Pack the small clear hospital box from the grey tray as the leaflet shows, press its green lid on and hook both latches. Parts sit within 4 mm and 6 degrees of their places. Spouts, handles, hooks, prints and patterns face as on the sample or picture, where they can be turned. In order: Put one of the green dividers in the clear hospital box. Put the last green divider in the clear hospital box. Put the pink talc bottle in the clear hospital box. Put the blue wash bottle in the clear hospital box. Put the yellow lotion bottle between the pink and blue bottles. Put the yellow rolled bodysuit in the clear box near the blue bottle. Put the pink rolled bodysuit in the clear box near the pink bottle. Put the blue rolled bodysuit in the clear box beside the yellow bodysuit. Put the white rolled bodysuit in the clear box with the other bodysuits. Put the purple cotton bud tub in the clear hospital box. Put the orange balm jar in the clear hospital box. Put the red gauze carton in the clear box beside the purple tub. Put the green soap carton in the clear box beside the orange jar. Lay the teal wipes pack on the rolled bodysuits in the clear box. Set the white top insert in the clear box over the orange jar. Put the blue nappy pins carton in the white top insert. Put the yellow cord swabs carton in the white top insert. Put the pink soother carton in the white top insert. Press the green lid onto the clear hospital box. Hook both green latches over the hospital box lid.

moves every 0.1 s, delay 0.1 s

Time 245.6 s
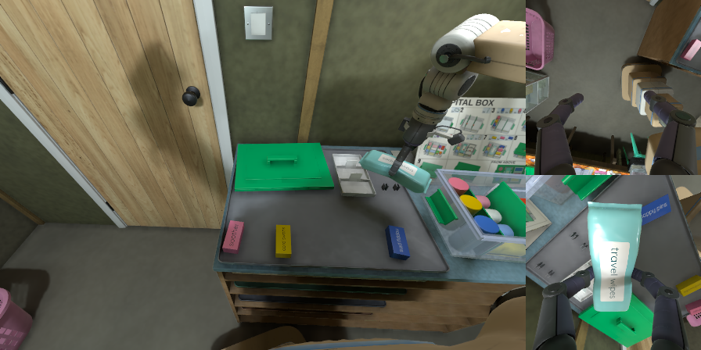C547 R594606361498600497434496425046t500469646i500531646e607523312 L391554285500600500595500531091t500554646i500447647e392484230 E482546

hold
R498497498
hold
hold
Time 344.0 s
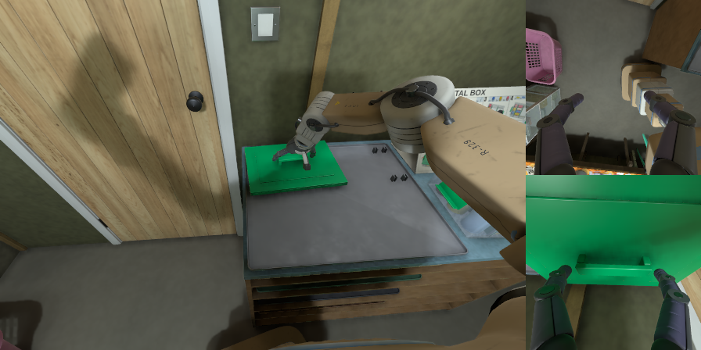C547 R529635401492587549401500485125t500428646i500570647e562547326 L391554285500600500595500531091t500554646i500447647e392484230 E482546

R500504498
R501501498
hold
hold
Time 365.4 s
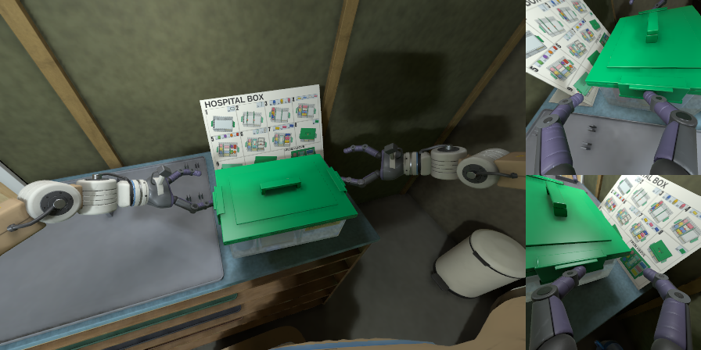C547 R564614370418542540529470591086t500450645i500554647e627548294 L459616348572548550548518414090t500553646i500446647e391567261 E482546

Rt500490500
R490495499t500490500
R495495500t500489500 L505496500t500503502
R502495501t500488500 L498496498
R515494503 L485494495t500503501
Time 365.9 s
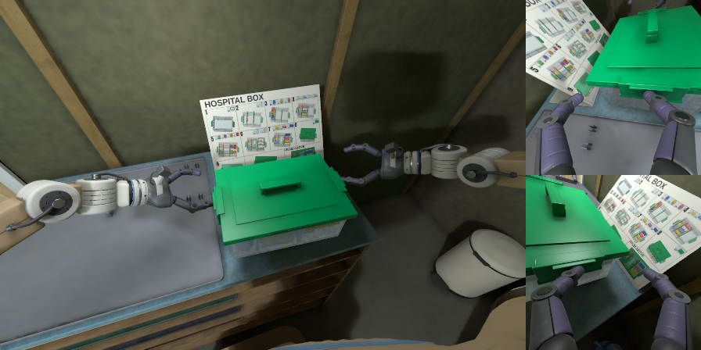C547 R564614371418542540529470591090t500446646i500554647e627548294 L459615348572548550548518414091t500554647i500446647e390567260 E482546

R528491505500502500500 L471492492500498499500
R530482505501502497500t500502500 L468484491499499502500t500500499
R525471505501501494500t500506500 L473473493498499506500t500498499
R518461504501500492500t500507500 L480463495498499508500e487468500
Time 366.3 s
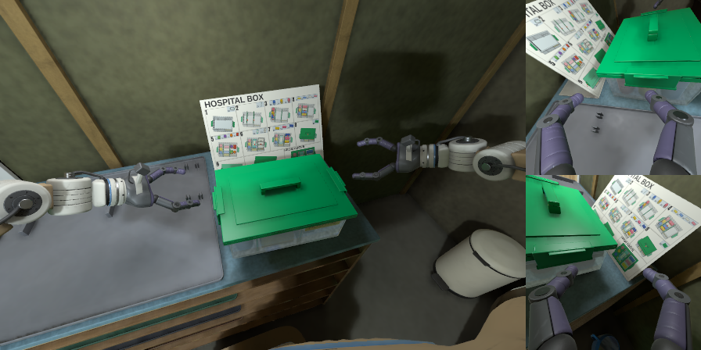C547 R576606374420544542529468590096t500441646i500554647e630545291 L447608345569551551549519415093t500556647i500446647e383562255 E482546

R512457502502500491500 L486458496498500509500
R508460501502500492500 L490461496498500508500
R506468500501500493500 L492469496498500507500
R503478499500500495500 L495479498498500505500
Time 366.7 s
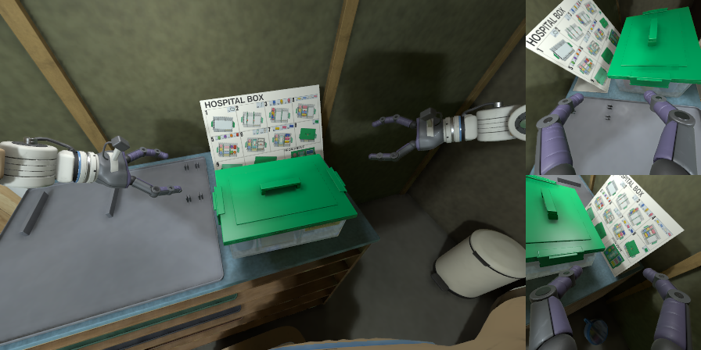C547 R581592375426551543526462589092t500445646i500554647e632541287 L442594344563559551548522415091t500554646i500446647e379552256 E482546

R501485499500499496500 L497485499499500503500
R501491499 L498491498
R500494499500500499500 L498495498
hold
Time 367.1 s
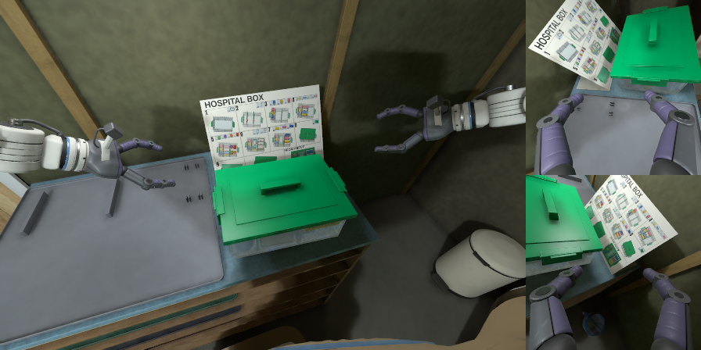C547 R582587375428554543523461589091t500445646i500554647e632539286 L441589344560562550547523415091t500554646i500446647e379546256 E482546

hold
hold
hold
hold
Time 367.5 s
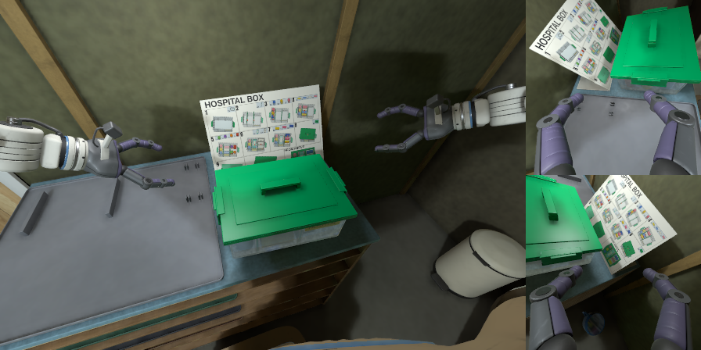C547 R582587375428554543523461589091t500445646i500554647e632539286 L441589344561562550547523415091t500554646i500446647e379546257 E482546

hold
hold
hold
hold
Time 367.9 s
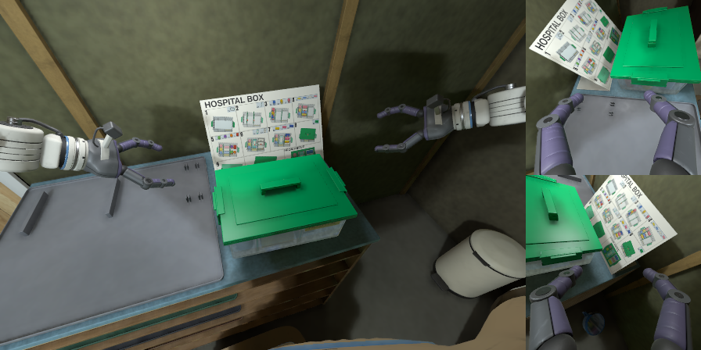C547 R582587375428555543523461589091t500445646i500554647e632539286 L441589344561562550547523415091t500554646i500446647e379546257 E482546

done
